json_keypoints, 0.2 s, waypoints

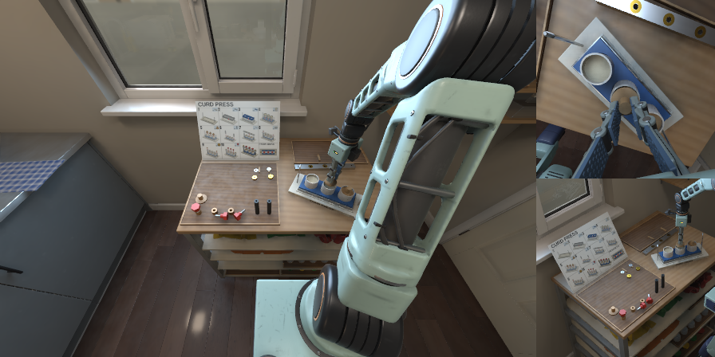R 482 -126 1016, 0 -1 -100, 59 -81 1, 19. Base. Camera -2 136 1561, 65 0 -76, 1 -100 0
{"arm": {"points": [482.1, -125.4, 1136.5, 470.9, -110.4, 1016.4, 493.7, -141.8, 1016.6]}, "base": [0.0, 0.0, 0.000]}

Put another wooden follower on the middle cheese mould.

{"arm": {"points": [480.0, -125.4, 1131.5, 472.2, -113.6, 1011.3, 490.4, -138.6, 1011.6]}, "base": [-0.1, 0.0, 0.000]}
